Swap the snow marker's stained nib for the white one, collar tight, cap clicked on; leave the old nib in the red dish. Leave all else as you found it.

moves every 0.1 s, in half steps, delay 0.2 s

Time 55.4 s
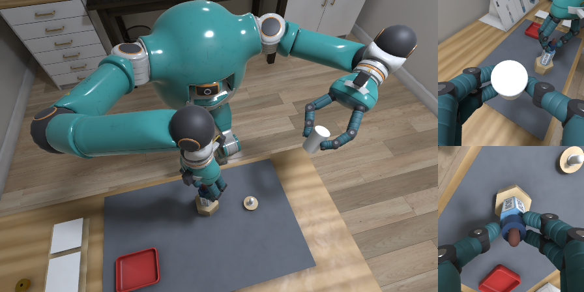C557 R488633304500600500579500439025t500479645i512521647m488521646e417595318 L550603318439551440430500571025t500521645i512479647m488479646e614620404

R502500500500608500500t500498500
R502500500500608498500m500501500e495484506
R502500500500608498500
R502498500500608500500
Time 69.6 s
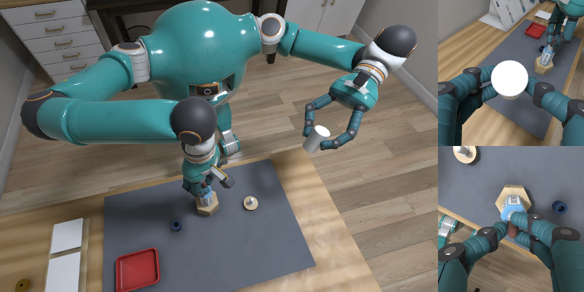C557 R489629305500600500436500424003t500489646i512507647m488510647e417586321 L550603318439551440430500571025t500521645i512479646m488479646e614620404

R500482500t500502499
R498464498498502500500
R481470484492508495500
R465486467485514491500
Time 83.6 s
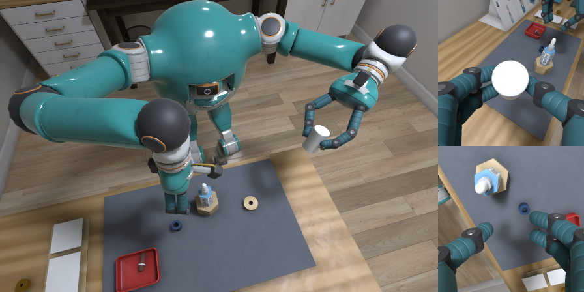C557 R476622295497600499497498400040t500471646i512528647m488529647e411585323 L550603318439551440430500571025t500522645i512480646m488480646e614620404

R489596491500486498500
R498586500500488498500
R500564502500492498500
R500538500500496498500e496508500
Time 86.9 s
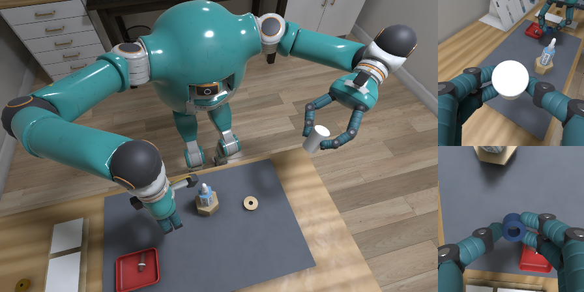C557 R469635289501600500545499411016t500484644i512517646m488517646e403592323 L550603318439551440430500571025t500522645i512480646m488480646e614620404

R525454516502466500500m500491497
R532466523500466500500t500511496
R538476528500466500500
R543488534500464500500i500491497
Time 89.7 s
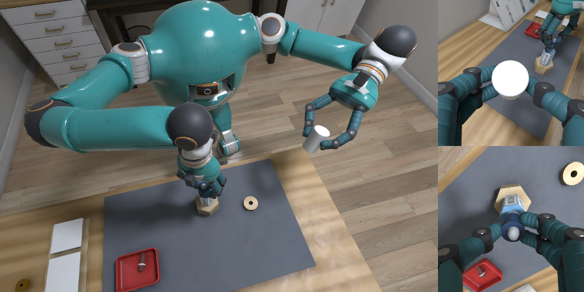C557 R488630304500600500594500466016t500483645i512517646m488517646e417591319 L550603318439551440430500571025t500522645i512480646m488480646e614620404

hold
R500502500500540500500
R500504502500578500500
R500504502500592500500
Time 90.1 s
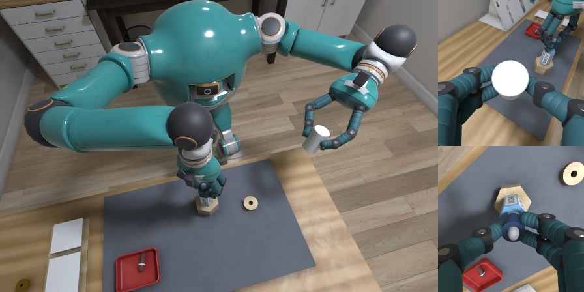C557 R488630304500600500593500463016t500483645i512517646m488517646e417591319 L550603318439551440430500571025t500522645i512480646m488480646e614620404

R500504502500594500500e500486504
R502502502500594500500
R502502502500592500500
R502504502500592498500
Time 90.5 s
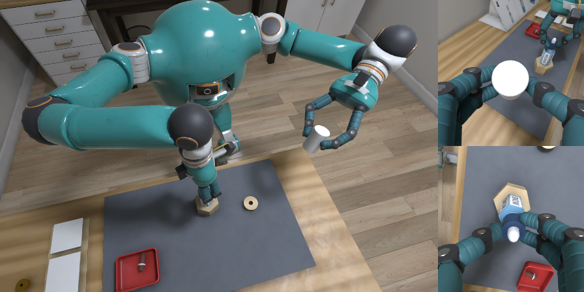C557 R488631304500600500547500412016t500484645i512517646m488517646e416589320 L550603318439551440430500571025t500522645i512480646m488480646e614620404

R502504502500592498500e495488506
R502502502500592500500
R502500500500592500500
R502502500500594498500
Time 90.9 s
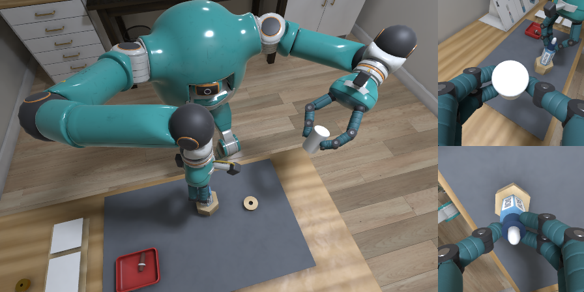C557 R488632305500600500478500402016t500484645i512517646m488517646e416587321 L550604318439551440430500571025t500522645i512480646m488480646e614620404

R502502500500594498500e500488504
R502502498500598500500
R502502498502604500500
R502502498500608500500e501484506
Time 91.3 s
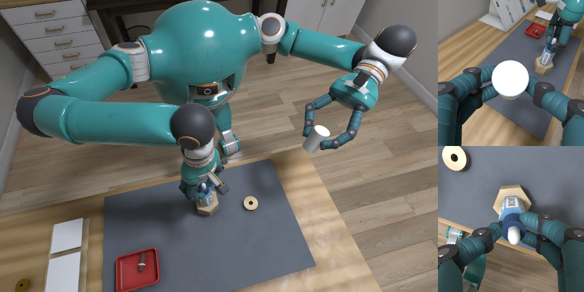C557 R489632305500600500419500441016t500484644i512517646m488517646e416585321 L550603318439551440430500571025t500522645i512480646m488480646e614620404

R502502498500608500500
R500502498500608498500
R500502496500608498500
R500502496500608500500e501482508
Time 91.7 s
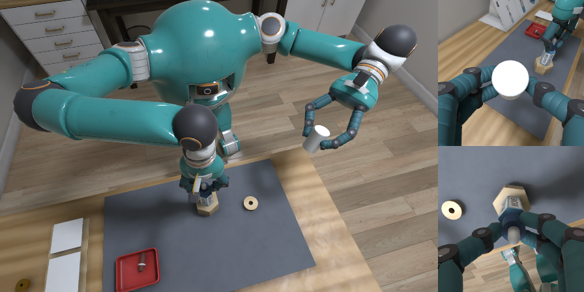C557 R489632304500600500402500519016t500484644i512517646m488517646e417582322 L550603318439551440430500571025t500522645i512480646m488480646e614620404

R500502496500608500500
R498502498500608500500
R498502498500610500500
R498502496500610498500e499484508
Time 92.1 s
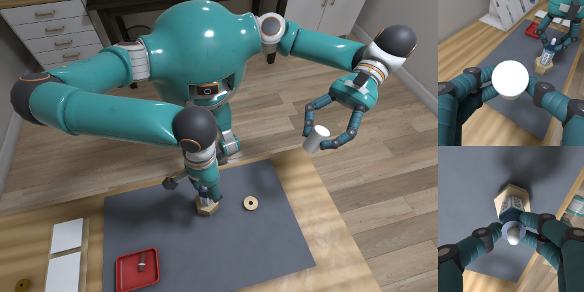C557 R489632304500600500447500585016t500484644i512517646m488517646e417579324 L550603318439551440430500571025t500522645i512480646m488480646e614620404

R498502498500608498500
R496502498500608500500
R496502498500608500500
R496502500500608500500e501480510
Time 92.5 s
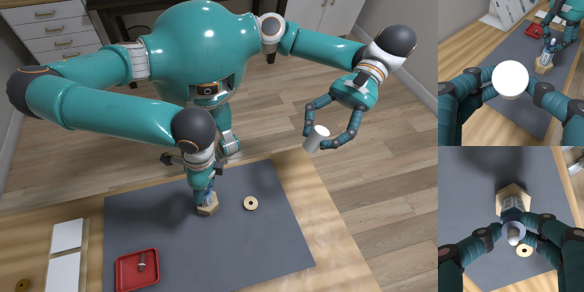C557 R489632303500600500527500596016t500484644i512517646m488517646e417576325 L550603318439551440430500571025t500522645i512480646m488480646e614620404

R496502500500608498500i500490497m500491497
R496502500500608498500
R496502500500600500500
R498502500500562500500
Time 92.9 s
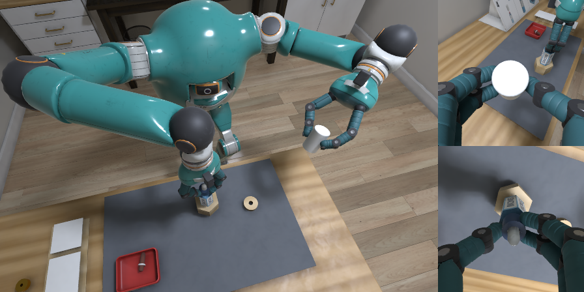C557 R488633303500600500589500546016t500484644i512517646m488517646e417572327 L550603318439551440430500571025t500522645i512480646m488480646e614620404

R500502500500522500500
hold
hold
R498502500500496500500t500506498i500495498m500496498
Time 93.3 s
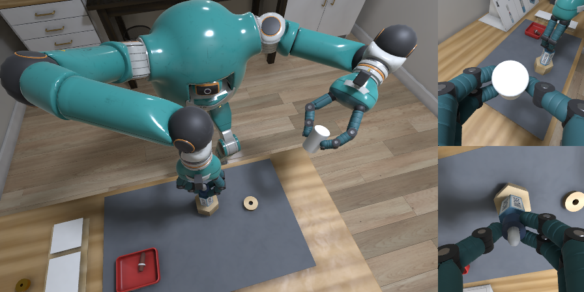C557 R488633304500600500600500509016t500484644i512517646m488517646e417571328 L550603318439551440430500571025t500522645i512480646m488480646e614620404

R498502502500492500500t500499500i500499500m500499500
R500502502500490502500t500498500i500501500m500501500
R500502500500480502500t500497500i500503500m500502500e504496502
R500502498500444500500t500497500i500503500m500503500
R500500498500410500500t500498500
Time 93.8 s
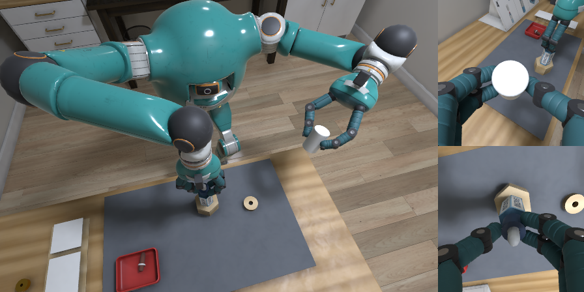C557 R488633304500600500599500512019t500482645i512518646m488518646e417571328 L550603318439551440430500571025t500522645i512480646m488480646e614620404

R500500498500394502500
R502500498500392502500
R504500500500392500500e501514492
R504500500500392500500
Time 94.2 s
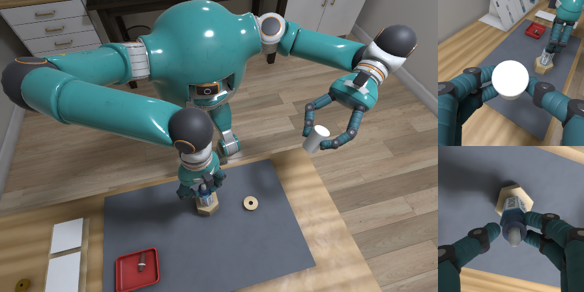C557 R488633303500600500576500566024t500479645i512521646m488521646e417573327 L550603318439551440430500571025t500522645i512480646m488480646e614620404

R502500500500392500500
R502500500500390500500
R502500500500392500500t500499500m500501500e498510496
R502500500500392502500
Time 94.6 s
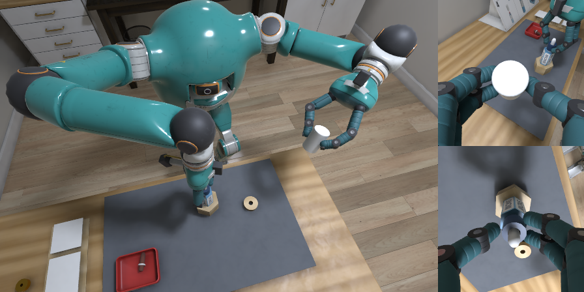C557 R488633303500600500503500600025t500479645i512521646m488521646e417577325 L550603318439551440430500571025t500522645i512480646m488480646e614620404

R504498502498392500500t500498500i500501500
R502500502498392500500
R500502502500392502500
R502502502500392502500e502508496 Li500521492m500518494
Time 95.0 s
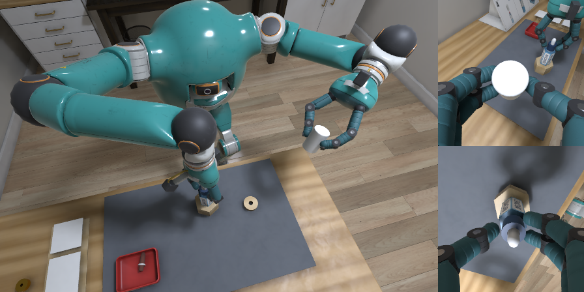C557 R489633303500600500436500577026t500479645i512521646m488522646e417580323 L550603318439551440430500571025t500522645i512480646m488480646e614620404

R502500502500392500500t500499500m500501500
R500498504500392500500t500499500
R498500502500392500500t500499500
R500500502500392500500t500500501e500510496
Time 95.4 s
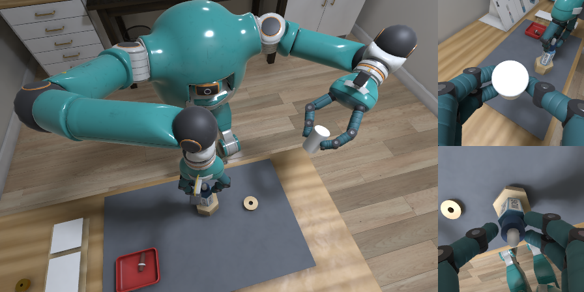C557 R489633304500600500400500494028t500477645i512522646m488522646e417583322 L550603318439551440430500571025t500522645i512480646m488479646e614620404

R498502502500392500500
R498500502500392500500
R498500502500392500500
R498500502500392502500e498508498
